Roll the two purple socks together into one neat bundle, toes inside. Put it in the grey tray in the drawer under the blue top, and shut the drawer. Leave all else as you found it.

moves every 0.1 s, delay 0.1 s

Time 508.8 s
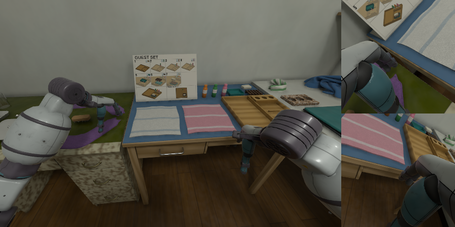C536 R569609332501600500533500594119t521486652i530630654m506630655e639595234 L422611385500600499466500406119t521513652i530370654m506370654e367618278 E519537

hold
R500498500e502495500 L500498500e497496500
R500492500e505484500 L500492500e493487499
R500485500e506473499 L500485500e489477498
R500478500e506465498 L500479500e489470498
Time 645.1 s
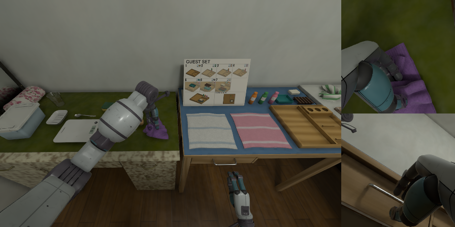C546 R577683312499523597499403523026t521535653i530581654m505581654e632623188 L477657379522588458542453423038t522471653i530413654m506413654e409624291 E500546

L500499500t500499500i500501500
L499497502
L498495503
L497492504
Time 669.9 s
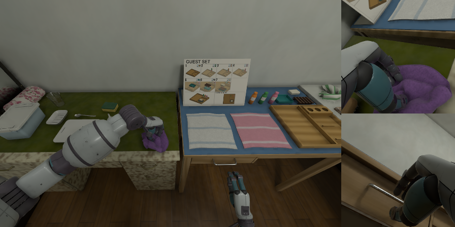C546 R577683312499523597499403523026t521535653i530581654m505581654e632623188 L478662363496600494439492421031t522468653i530417655m506416654e376618273 E500546

L498500497501500499500t500496500i500505500
L498500497i500505500m500505500
L497500497501500499500t500496500i500505500m500505500
L498500497501500499500t500496500i500505500m500505500
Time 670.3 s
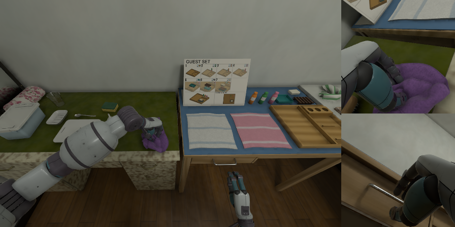C546 R577683312499523597499403523026t521535653i530581654m505581654e632623188 L477661361496600495439494421021t522463653i530423655m506422654e375618271 E500546

L498500497501500499500t500496500i500505500m500505500
L498500497502500499500t500496500i500506500m500505500
L498500497502500499500t500496500i500506500m500505500
L498500496502500498500t500496500i500506500m500505500e493497494
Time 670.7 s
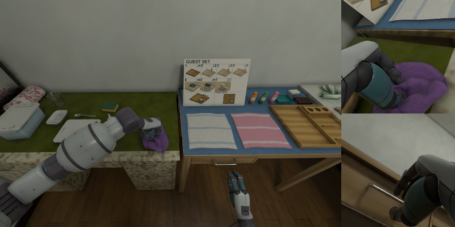C546 R577683312499523597499403523026t521535653i530581654m505581654e632623188 L476661360498600497439496421010t522459653i530429655m506428655e373618269 E500546

L497500497502500498500t500496500i500507500m500505500
L497500497502500498500t500495500i500507499m500506500
Lt500495500i500507499m500506500
Lt500494499i500506498m500507499
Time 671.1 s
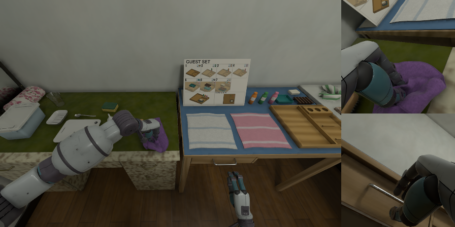C546 R577683312499523597499403523026t521535653i530581654m505581654e632623188 L475661359500600500439500421003t521456654i530434656m506433655e371617267 E500546

Lt501493498i499507498m500504498
Lt502482494i499513495m501507496
Lt503472490i498518493m501510495
Lt503470489i498521491m501511495
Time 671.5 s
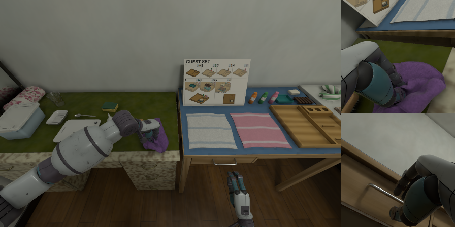C546 R577683312499523597499403523026t521535653i530581654m505581654e632623188 L475661359500600500439500421001t521456654i530436655m506435655e370617266 E500546

hold
Li501521491
hold
hold
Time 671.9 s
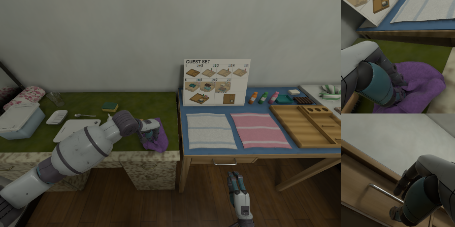C546 R577683312499523597499403523026t521535653i530581654m505581654e632623188 L475661359500600500439500421000t521456654i532437655m506435656e370617266 E500546

hold
L500488497502500499500
L500476493505499498500
L500469489506499496500
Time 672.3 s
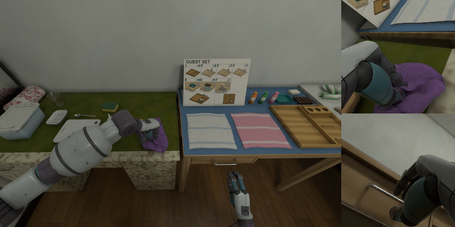C546 R577683312499523597499403523026t521535653i530581654m505581654e632623188 L475658358501600501439502421000t520456654i530437655m506435656e370617266 E500546

L500471485507499495500
L500473481508499494500
L499476477509498494500
L498480474510498493500
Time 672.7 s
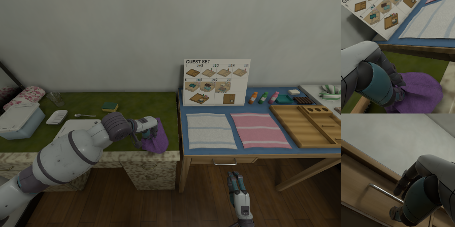C546 R577683312499523597499403523026t521535653i530581654m505581654e632623188 L475646352508599512441515420000t520456654i530437655m506435656e364615260 E500546

L497483471511498492500
L496489468511497492500
L496495469511497492500
L497499479507498495500
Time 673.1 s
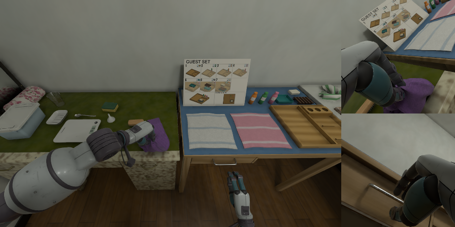C546 R577683312499523597499403523026t521535653i530581654m505581654e632623188 L474640341518595527447532422000t520455654i530437655m506435656e358615244 E500546

hold
hold
L500502501500500500500
hold
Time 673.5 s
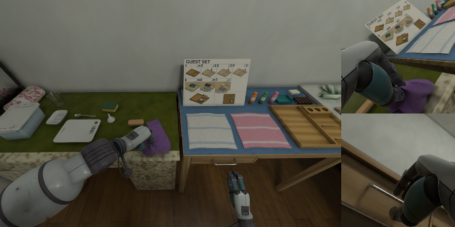C546 R577683312499523597499403523026t521535653i530581654m505581654e632623188 L474640338520593531449537422000t520455654i530437655m506435656e356616235 E500546

hold
hold
hold
L504485506497497502500
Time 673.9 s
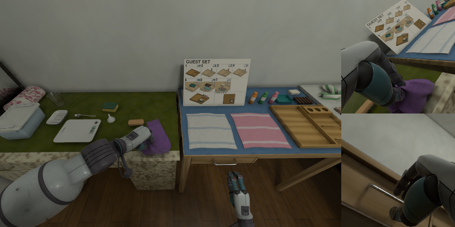C546 R577683312499523597499403523026t521535653i530581654m505581654e632623188 L474640338520593532449538423000t520455654i530437655m506435656e356616235 E500546

L509469511493494503500
L512459515491493504500e523506553
L511461515491493505500e525503556
L510461515492492505500e527500556
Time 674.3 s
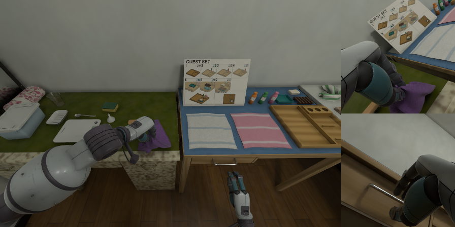C546 R577683312499523597499403523026t521535653i530581654m505581654e632623188 L477628342514596524454528416000t520455654i530437655m506435656e361618247 E500546

L510460515493492504500
L509457517494493503500t505471489
L509455519494493503500
L508453521496492502500
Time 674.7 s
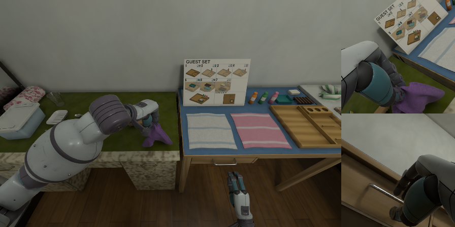C546 R577684312499523597499403523026t521535653i530581654m505581654e632623188 L480612348508598516461518409000t519455654i530437655m506435656e372617268 E500546

L508453521497492502500
L507454521497493501500
L507454521497493501500
L507454522497492501500
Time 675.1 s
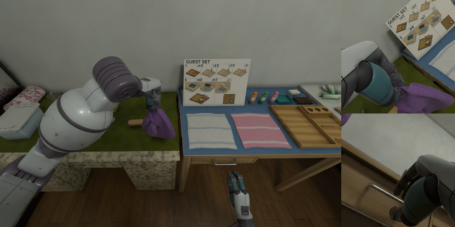C546 R577684312499523597499403523026t521535653i530581654m505581654e632623188 L483593356505599512471513405000t519456654i530437655m506435656e385611288 E500546

L508453521498492501500e519460544
L508454521498493501500e503441542
L506457519498493501500e493433536
L503472512e493454521
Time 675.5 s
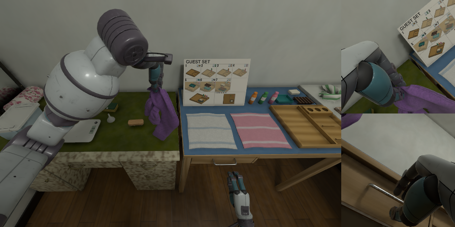C546 R577684312499523597499403523026t521535653i530581654m505581654e632623188 L486575365502600508481509402000t519455654i530437655m506435656e392595306 E500546

L501488505
L500499501500500500500
L499500500
hold
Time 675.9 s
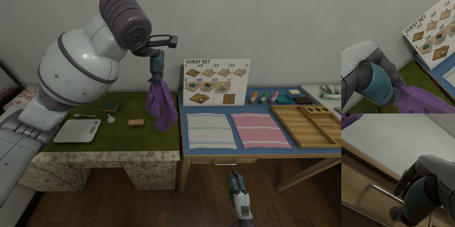C546 R577683312499523597499403523026t521535653i530581654m505581654e632623188 L487570367501600508483508402000t519455654i530437655m506435656e391583312 E500546

hold
hold
hold
hold
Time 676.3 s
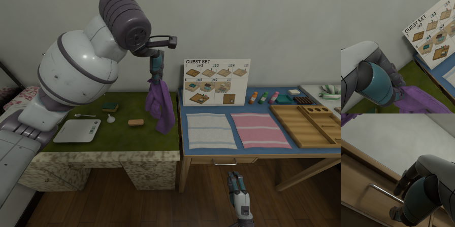C546 R577683312499523597499403523026t521535653i530581654m505581654e632623188 L487570367501600508483508402000t519455654i530437655m506435656e390584311 E500546

hold
hold
hold
hold
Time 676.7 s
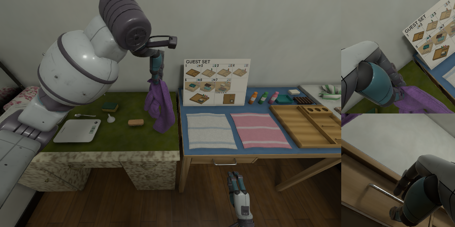C546 R577683312499523597499403523026t521535653i530581654m505581654e632623188 L487570367501600508483508402000t519455654i530437655m506435656e390584311 E500546

hold
hold
hold
hold
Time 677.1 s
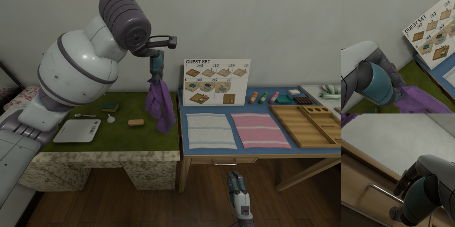C546 R577683312499523597499403523026t521535653i530581654m505581654e632623188 L487570367501600508483508402000t519455654i530437655m506435656e390584311 E500546

hold
hold
hold
hold
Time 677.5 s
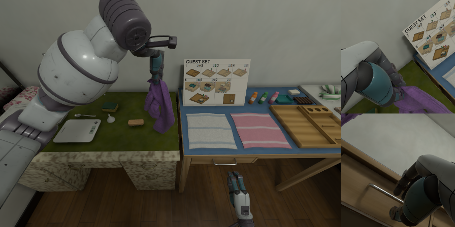C546 R577683312499523597499403523026t521535653i530581654m505581654e632623188 L487570367501600508483508402000t519455654i530437655m506435656e390584311 E500546

hold
hold
hold
hold
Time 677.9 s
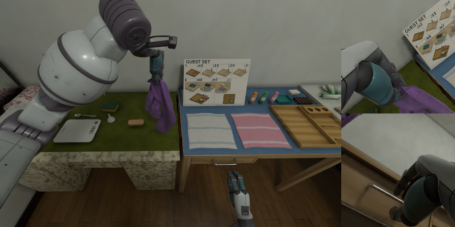C546 R577683312499523597499403523026t521535653i530581654m505581654e632623188 L487570367501600508483508402000t519455654i530437655m506435656e390584311 E500546

hold
hold
hold
hold
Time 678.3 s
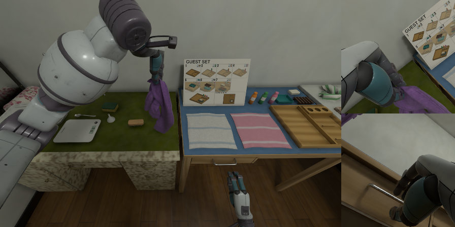C546 R577683312499523597499403523026t521535653i530581654m505581654e632623188 L487570367501600508483508402000t519455654i530437655m506435656e390584311 E500546

hold
hold
hold
hold
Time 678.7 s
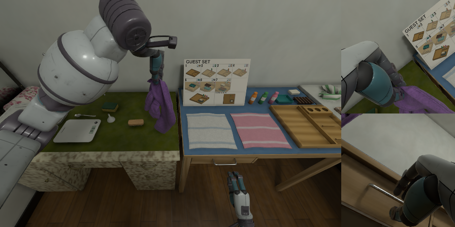C546 R577683312499523597499403523026t521535653i530581654m505581654e632623188 L487570367501600508483508402000t519455654i530437655m506435656e390584311 E500546

hold
hold
hold
hold
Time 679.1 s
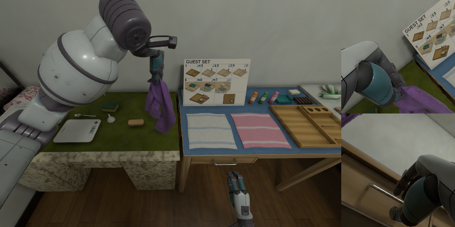C546 R577683312499523597499403523026t521535653i530581654m505581654e632623188 L487570367501600508483508402000t519455654i530437655m506435656e390584311 E500546

hold
hold
hold
hold
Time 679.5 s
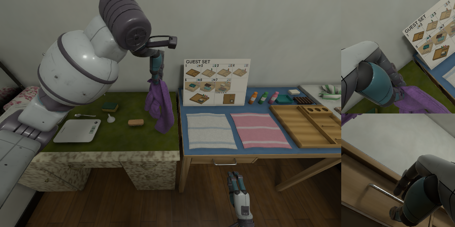C546 R577683312499523597499403523026t521535653i530581654m505581654e632623188 L487570367501600508483508402000t519455654i530437655m506435656e390584311 E500546

hold
hold
hold
hold
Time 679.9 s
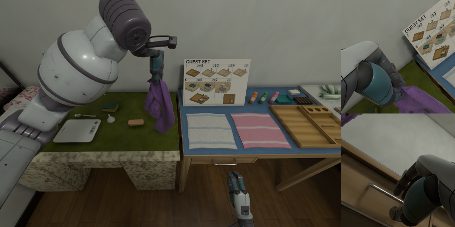C546 R577683312499523597499403523026t521535653i530581654m505581654e632623188 L487570367501600508483508402000t519455654i530437655m506435656e390584311 E500546

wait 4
L500500503500499500500e498495501
L499500506499498500500e495489502
L497499510499496500500e491481503
L496499514500495500500e489478503
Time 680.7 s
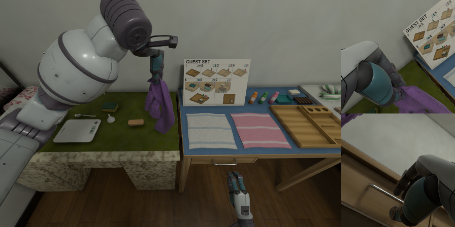C546 R577683312499523597499403523026t521535653i530581654m505581654e632623188 L487570368501600507485507401000t519455654i530437655m506435656e389582312 E500546

L493499520500493500500e490477503
L492499526500491499500e497483504
L491499533500488499500e505489507
L490500538500485500500
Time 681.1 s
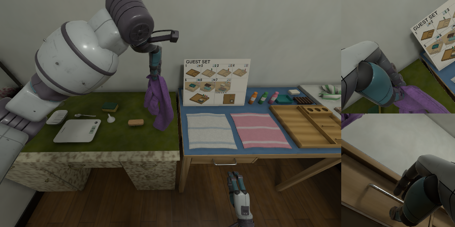C546 R577683312499523597499403523026t521535653i530581654m505581654e632623188 L484570376501600507494507400000t519455654i530437655m506435656e386573313 E500546

L488499544500484500500
L487498547500483500500
L485499549500482500500
L486498548501482500500e520487513
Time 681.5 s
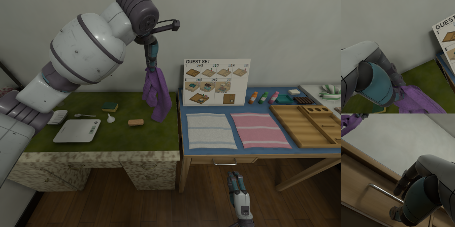C546 R577683312499523597499403523026t521535653i530581654m505581654e632623188 L480569392500600505516505401000t519455654i530437655m506435656e392570318 E500546

L487499546501483501500e520486513
L488498542501484501500e520487512
L490500536501486500500e519490511
L491499530501488500500
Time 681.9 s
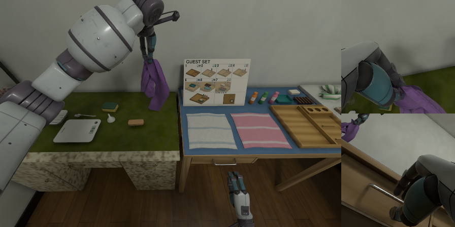C546 R577684312499523597499403523026t521535653i530581654m505581654e632623188 L475569411498600504539504408000t518455654i530438655m506435656e401565323 E500546

L493499523501491501500
L495498517501494501500
L497499512501496500500
L497500508501497500500
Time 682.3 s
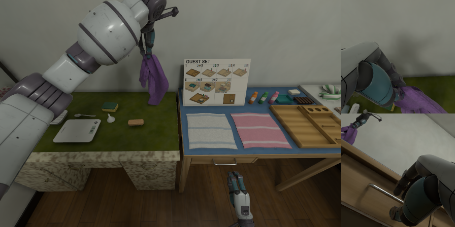C546 R577683312499523597499403523026t521535653i530581654m505581654e632623188 L472569421498600503551504414000t518455653i530438655m506435656e407562326 E500546

hold
hold
L501500500
hold
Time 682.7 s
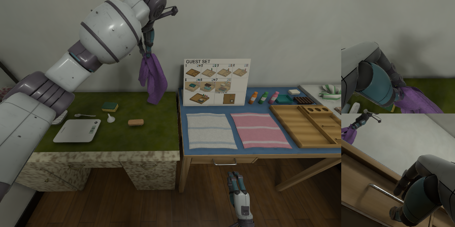C546 R577683312499523597499403523026t521535653i530581654m505581654e632623188 L471569423498600504553505415000t518455653i530438655m506435656e408561326 E500546

hold
hold
hold
hold
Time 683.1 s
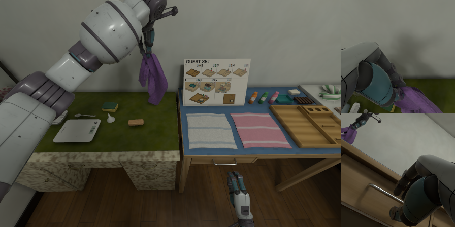C546 R577683312499523597499403523026t521535653i530581654m505581654e632623188 L471569423497600504553505415000t518455653i530438655m506435656e408561326 E500546

hold
hold
hold
hold
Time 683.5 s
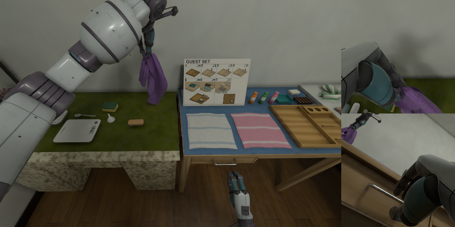C546 R577683312499523597499403523026t521535653i530581654m505581654e632623188 L471569423497600504553505415000t518455653i530438655m506435656e408561326 E500546

hold
hold
hold
hold
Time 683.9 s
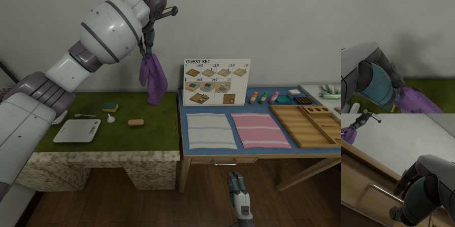C546 R577683312499523597499403523026t521535653i530581654m505581654e632623188 L471569423497600504553505415000t518455653i530438655m506435656e408561326 E500546

hold
hold
hold
hold
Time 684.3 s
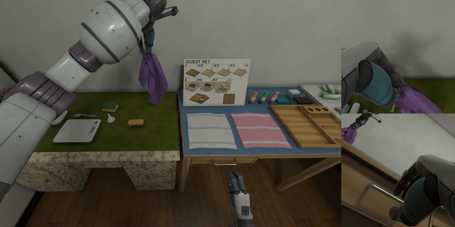C546 R577683312499523597499403523026t521535653i530581654m505581654e632623188 L471569423497600504553505415000t518455653i530438655m506435656e408561326 E500546

hold
hold
hold
hold
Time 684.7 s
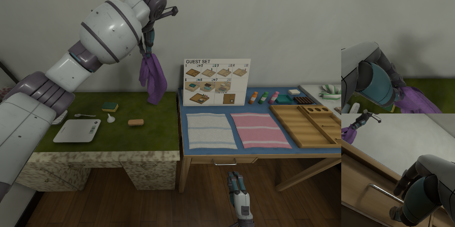C546 R577683312499523597499403523026t521535653i530581654m505581654e632623188 L471569423497600504553505415000t518455653i530438655m506435656e408561326 E500546

hold
hold
hold
hold
